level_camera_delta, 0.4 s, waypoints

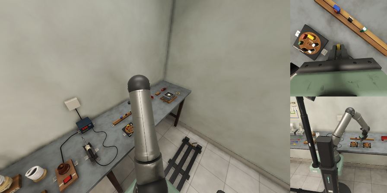R -99 677 617, -34 94 2, 4 -1 100, 15. Base. Camera 1522, 0 58 81, 100 0 0

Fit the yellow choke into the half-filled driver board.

R515475505505556493485 B500501500
